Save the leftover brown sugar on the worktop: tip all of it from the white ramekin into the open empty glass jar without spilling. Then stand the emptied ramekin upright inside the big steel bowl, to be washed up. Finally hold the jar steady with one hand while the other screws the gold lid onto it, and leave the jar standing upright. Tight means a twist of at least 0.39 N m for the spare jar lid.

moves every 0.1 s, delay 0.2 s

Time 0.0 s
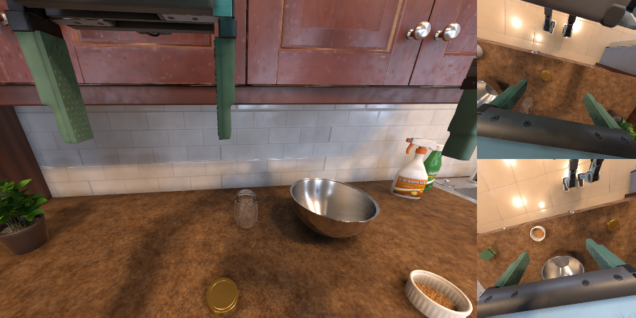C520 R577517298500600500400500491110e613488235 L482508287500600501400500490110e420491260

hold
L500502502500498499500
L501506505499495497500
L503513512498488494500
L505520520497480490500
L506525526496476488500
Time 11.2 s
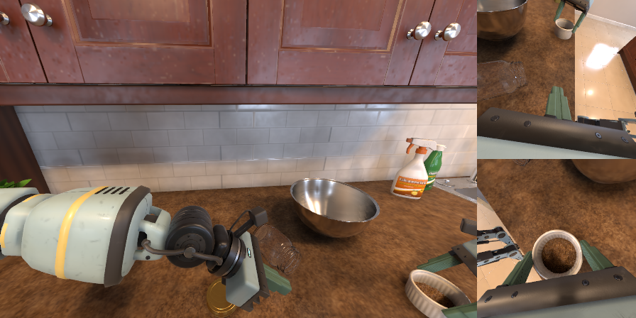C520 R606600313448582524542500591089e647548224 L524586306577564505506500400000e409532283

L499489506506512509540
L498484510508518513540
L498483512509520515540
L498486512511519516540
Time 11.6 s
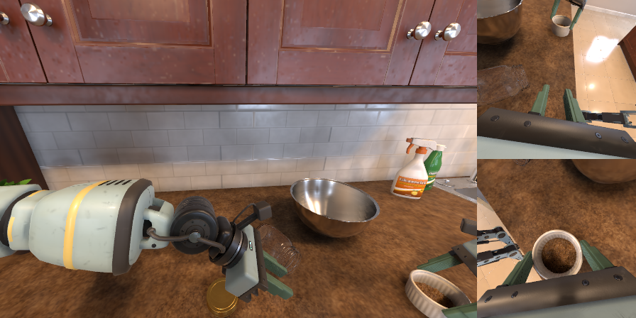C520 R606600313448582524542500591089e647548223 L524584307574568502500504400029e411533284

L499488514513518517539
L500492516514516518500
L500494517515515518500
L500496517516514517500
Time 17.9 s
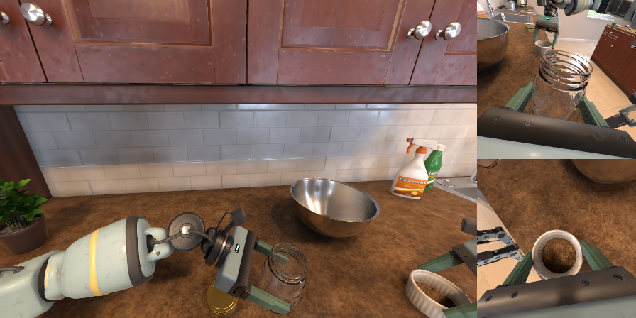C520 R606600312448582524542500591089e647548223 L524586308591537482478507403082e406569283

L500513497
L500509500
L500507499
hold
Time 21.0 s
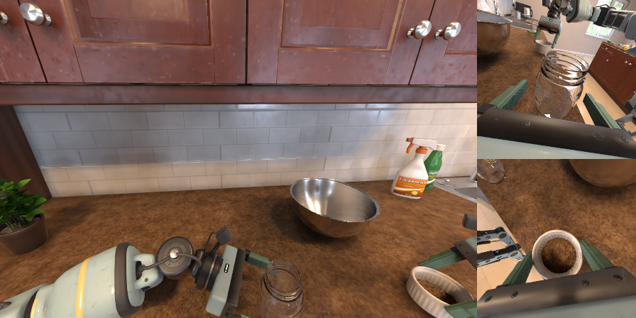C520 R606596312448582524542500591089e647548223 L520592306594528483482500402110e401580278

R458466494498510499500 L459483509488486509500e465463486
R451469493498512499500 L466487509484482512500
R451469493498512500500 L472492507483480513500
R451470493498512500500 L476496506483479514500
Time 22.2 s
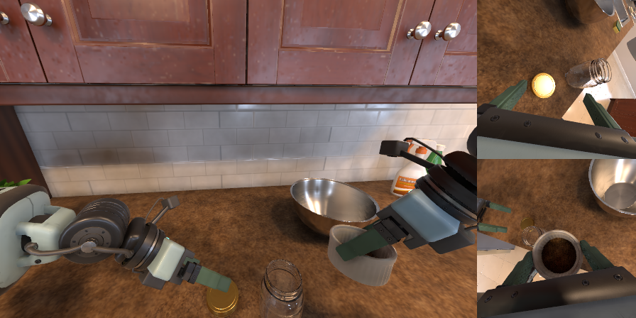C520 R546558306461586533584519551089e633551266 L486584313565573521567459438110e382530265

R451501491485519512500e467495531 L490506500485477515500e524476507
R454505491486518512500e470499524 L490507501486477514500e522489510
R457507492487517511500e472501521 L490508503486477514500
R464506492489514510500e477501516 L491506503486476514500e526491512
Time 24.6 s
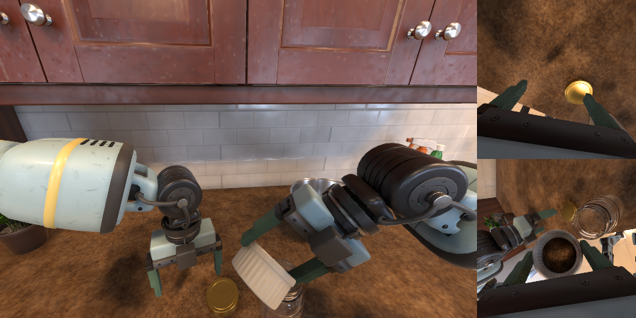C520 R510562301430571509569570482089e615560285 L475592314500600500594500535110e412513276

R505498504487500518500
R505497505488500517500
R505497504489500514500
R505498503491500512500
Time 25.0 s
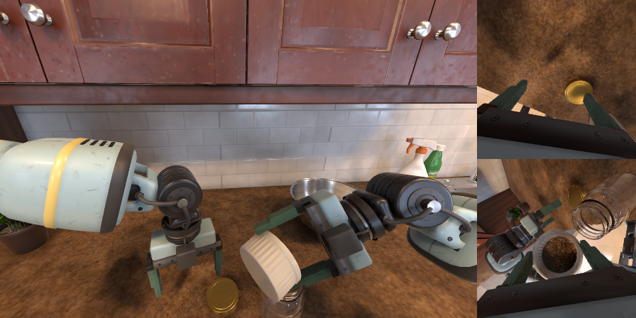C520 R513562303411545496544582464089e623571276 L475592314500600500594500535110e412513276

R504499502493500510500
R503499502493500510500
R503499502493499509500
R503499502494499508500
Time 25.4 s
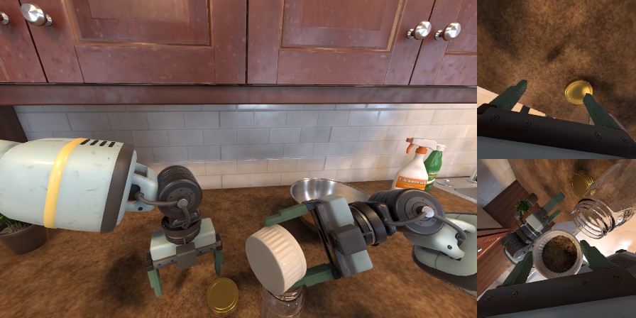C520 R515561304405528491529584454089e625578271 L475592314500600500594500535110e412513276

R502499502495500507500
R502499501495500507500
R502499501495500507500
R502499502495500508500
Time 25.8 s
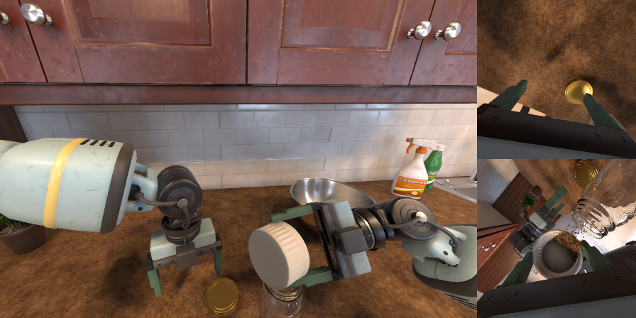C520 R517561305402516489519582446089e625583268 L475592314500600500594500535110e412513276

R502499502495500508500
R503499502494500507500
R503499502495500507500
R503499502495500507500
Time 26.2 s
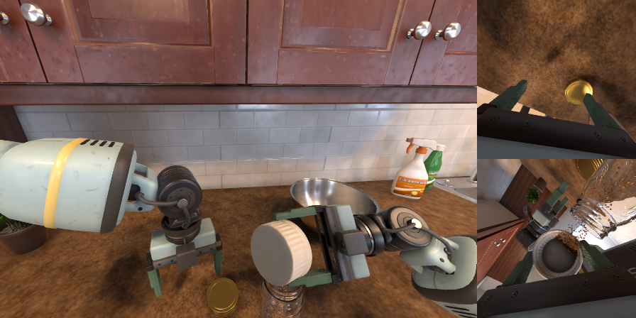C520 R518561306401504488510580440089e625588265 L475592314500600500594500535110e412513276

R502500502495500507500
R502499502494500508500
R503499502494500508500
R503499502494500508500
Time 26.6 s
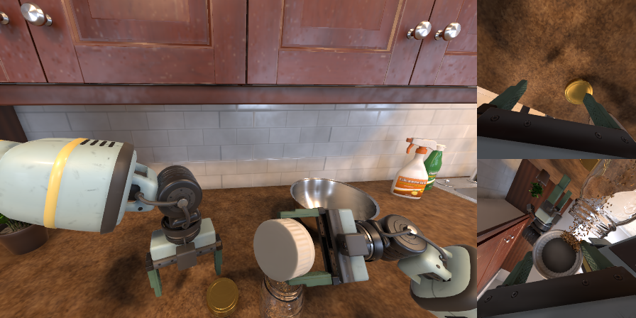C520 R519561307401493488502575434089e624592263 L475592314500600500594500535110e412513276

R503499502494500509500
R503500502494500508500
R502500501496499506500
R501500501498499504500
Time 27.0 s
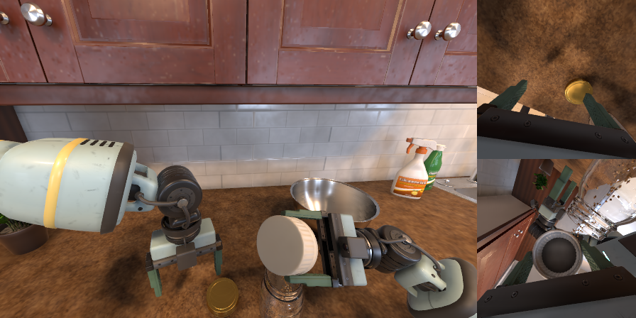C520 R521561308403479490493569428089e622598260 L475592314500600500594500535110e412513276

R500499500499500502500
R500499500
hold
hold
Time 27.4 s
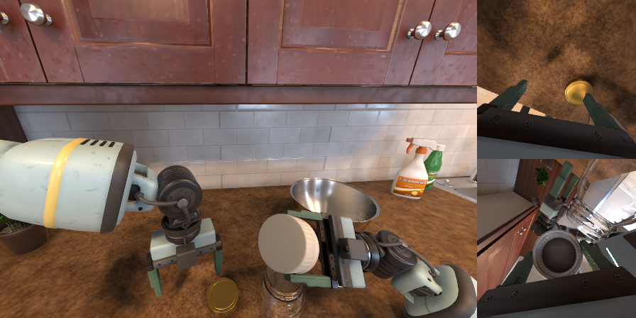C520 R521561308404474490490566426089e620601259 L475592314500600500594500535110e412513276

hold
hold
hold
R499499499502500497500
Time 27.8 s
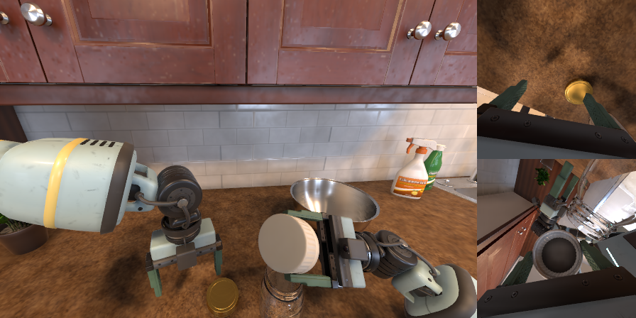C520 R521561308404474490490566426089e620601259 L475592314500600500594500535110e412513276

R497498498505500493500
R494496495509500487500
R492494493513500481500
R492493494516500479500
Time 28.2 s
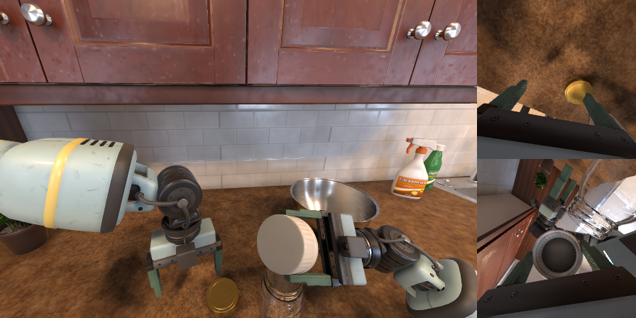C520 R520560308402482489495571429089e621598260 L475592314500600500594500535110e412513276

R494493496517500478500
R500494501517500478500
R508494507518499479500
R521494518520496481500
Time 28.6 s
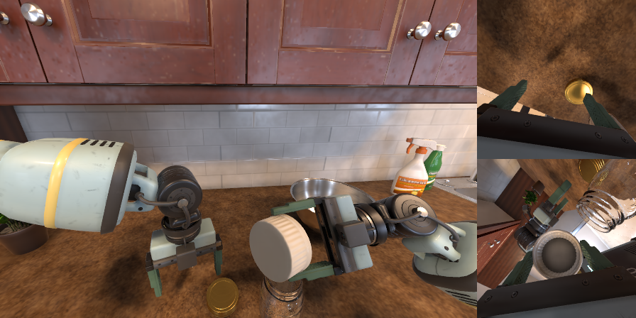C520 R517557306402517488521583448089e625582268 L475592314500600500594500535110e412513276

R532494527521494483500
R538495533521493484500
R539497534521493484500
R540498535522493484500
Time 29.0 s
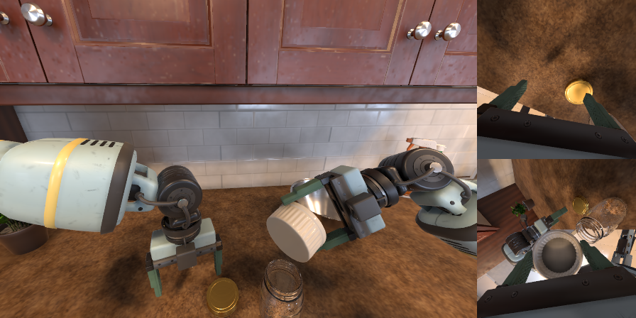C520 R527555314412548493548584476089e625570275 L475592314500600500594500535110e412513276

R541499536522492484500
R543501539522491485500
R543503539522491485500
R542506539522491485500
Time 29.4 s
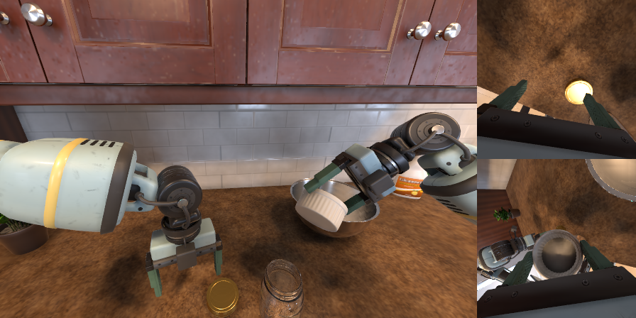C520 R543554328426567501567574505089e623563278 L475592314500600500594500535110e412513276

R540508539522491485500
R537512538521491485500
R535514539522490485500
R532516538522490485500
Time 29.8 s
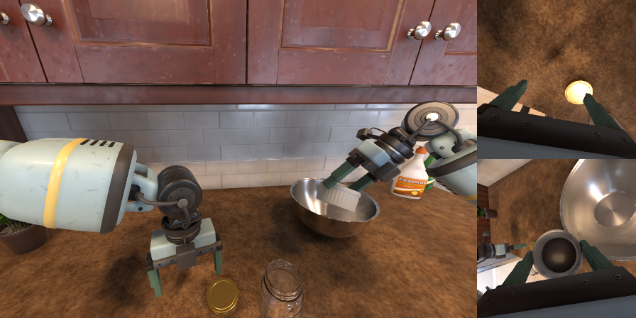C520 R562557344442580516579551535089e621558280 L475592314500600500594500535110e412513276

R529517535521491486500
R523515530517493488500
R518512524514494490500
R510508515509496494500
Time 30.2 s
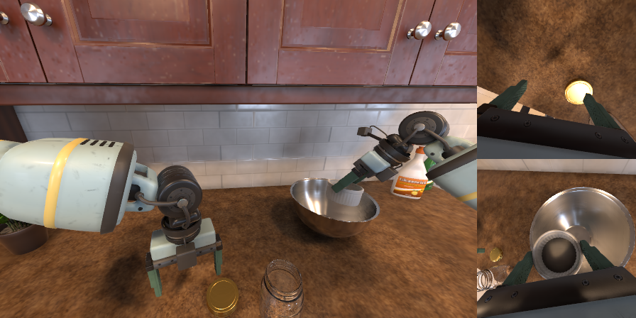C520 R578564362459583537579513559089e621558280 L475592314500600500594500535110e412513276

R505504507
R501501502502499499500
hold
R500499500500500500500
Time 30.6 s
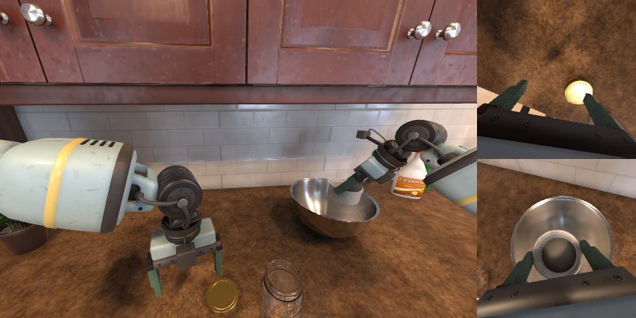C520 R582567367463582544577501564089e622559280 L475592314500600500594500535110e412513276

R500499500
R500500500
R499506501
R498513503
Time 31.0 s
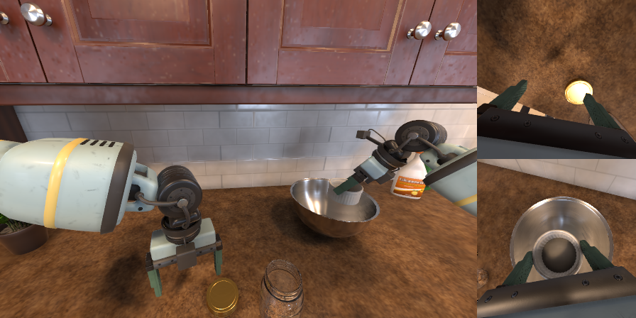C520 R582567368464582544577500564089e622559280 L475592314500600500594500535110e412513276

R496525506
R495536509
R493542510
R493540510
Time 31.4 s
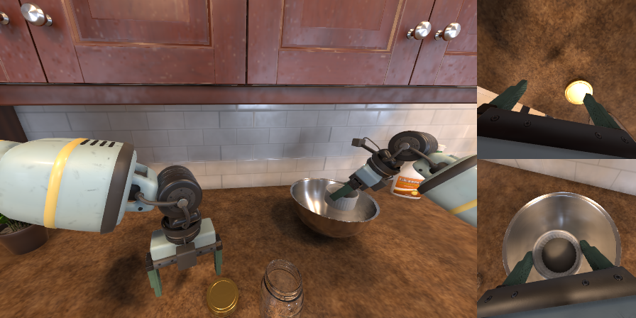C520 R581575370464582544577500564089e622562279 L475592314500600500594500535110e412513276

R493536509
R494531507
R497524504
R499517501
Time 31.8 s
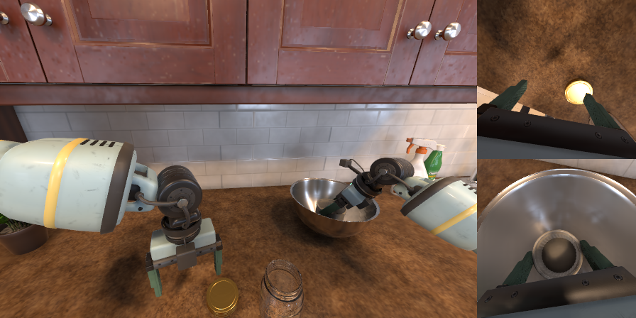C520 R578590373464582544577500564089e620569280 L475592314500600500594500535110e412513276

R500509499
R500505499
hold
hold
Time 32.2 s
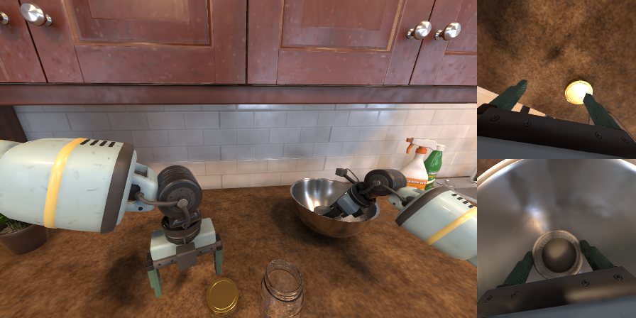C520 R577599374464582544577500564089e620572279 L475592314500600500594500535110e412513276

hold
R500500500
R500501500
hold
R500502500
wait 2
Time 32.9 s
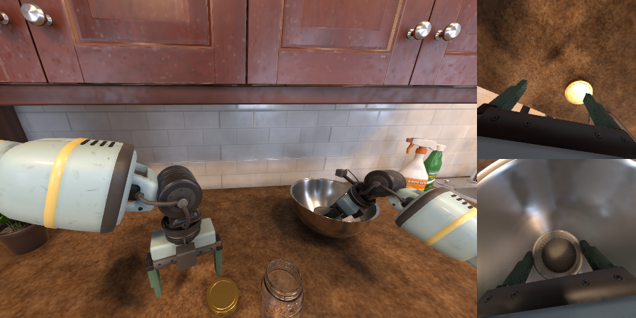C520 R577599374464582544577500564089e620573279 L475592314500600500594500535110e412513276

R500502500500500500514
hold
hold
hold
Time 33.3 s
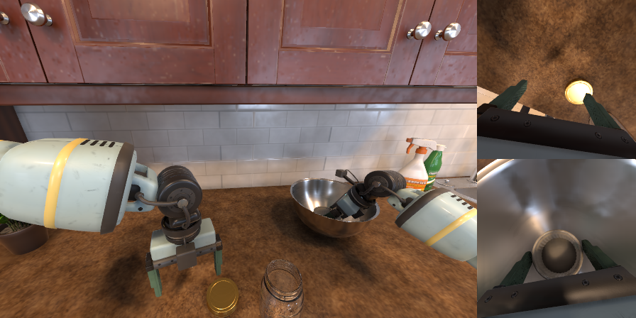C520 R577600374463582544577500564102e620573279 L475592314500600500594500535110e412513276

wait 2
R502494499 L505497499
R503486497 L513495498
R504471494 L526494500501500499500
R506458492e506480500 L535495503
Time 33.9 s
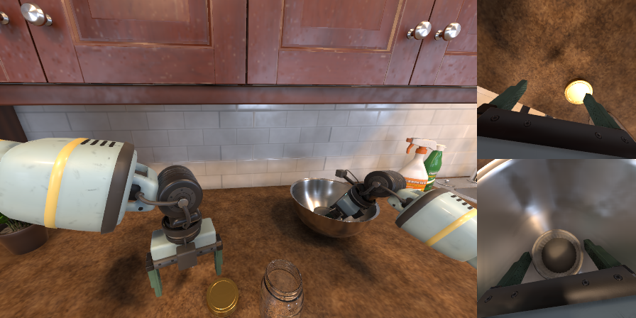C520 R578599374463582544577500564103e620573279 L476591314500600500594500535110e412513276

R508449491 L532501505
R508447487500499500500 L524507505
R497452476502495502500 L513506504500500501500
R485459463505490505500 L506503502
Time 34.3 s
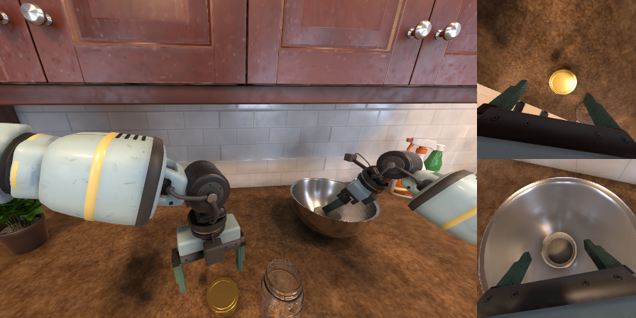C520 R580582371463582544577500564103e622565279 L488590315501600500594499535110e422513279

R472473453507486508500 L502501500500500500500
R463487448508483510500
R460499446509482512500
R463507444509482515500
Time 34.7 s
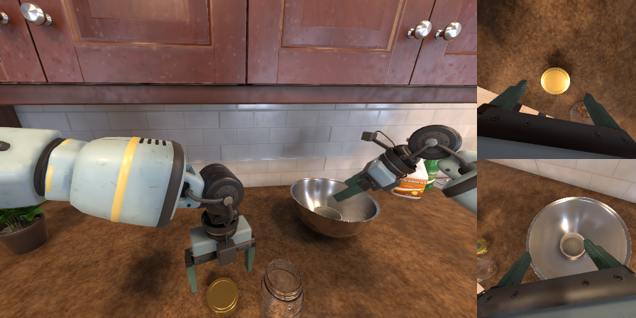C520 R574564357452576544568500573103e628562272 L492592316500600500594500535110e427514281

R467517442508484517500
R470524443507485519500
R472527450506486519500
R472530455505487518507 L500500501
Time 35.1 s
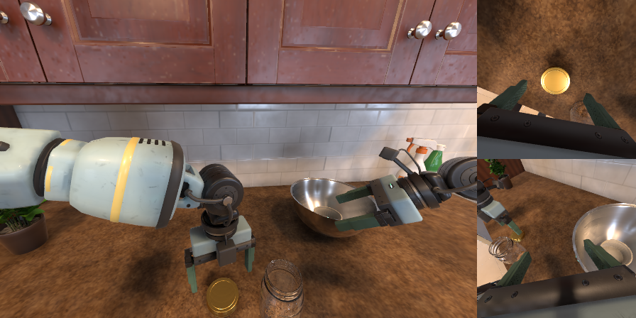C520 R560565336431561540550500587103e639565254 L492592316500600500594500535110e427514281

R472531462505488515500
R472532468505488514500e500508496
R476528475504490511500e497519502
R481522481503492508500e496523503
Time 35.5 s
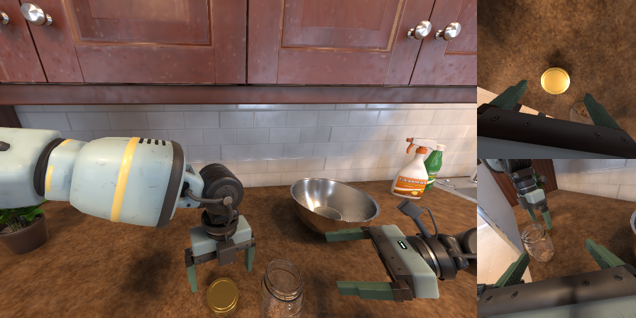C520 R546579313410535527529502596110e645560239 L492592316500600500594500535110e427514281

R489514488502495505500e497516502
R495507494501497503500
R498503497
hold
